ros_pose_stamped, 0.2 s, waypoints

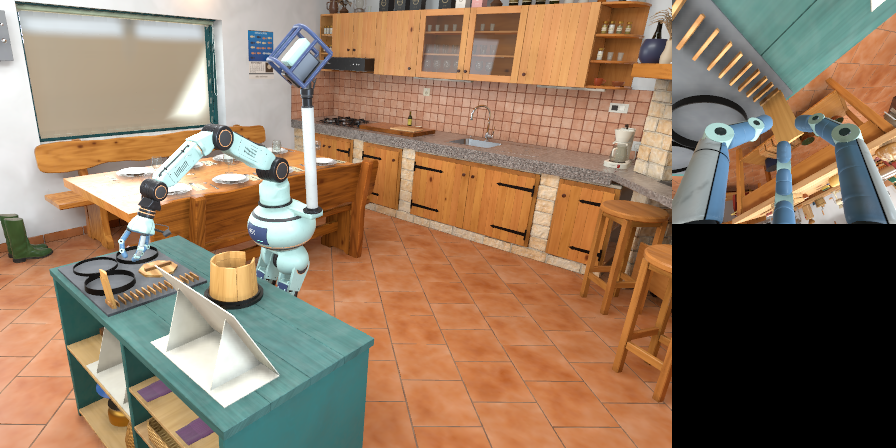R 727 117 194, 43 5 -90, 84 35 42, 31, tips 0 -24 147, 20 11 146, -20 11 147. Base. Camera 1349 1705 897, -69 -65 -34, -69 72 3
pose: {position: {x: 0.7266, y: 0.1168, z: 0.1942}, orientation: {x: 0.550, y: 0.805, z: 0.145, w: 0.170}}
gripper: {position: 0.0305}
thumb: {thumb_x: 0.0000, thumb_y: -0.0237, thumb_z: 0.1469}
index: {index_x: 0.0199, index_y: 0.0114, index_z: 0.1463}
middle: {middle_x: -0.0202, middle_y: 0.0114, middle_z: 0.1465}
base: {forward: 0.0000, left: 0.0000, turn_left: 0.000}

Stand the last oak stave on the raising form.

pose: {position: {x: 0.7802, y: 0.0979, z: 0.1895}, orientation: {x: 0.628, y: 0.739, z: 0.168, w: 0.177}}
gripper: {position: 0.0308}
thumb: {thumb_x: 0.0000, thumb_y: -0.0231, thumb_z: 0.1469}
index: {index_x: 0.0199, index_y: 0.0113, index_z: 0.1465}
middle: {middle_x: -0.0204, middle_y: 0.0115, middle_z: 0.1466}
base: {forward: -0.0002, left: 0.0000, turn_left: 0.000}
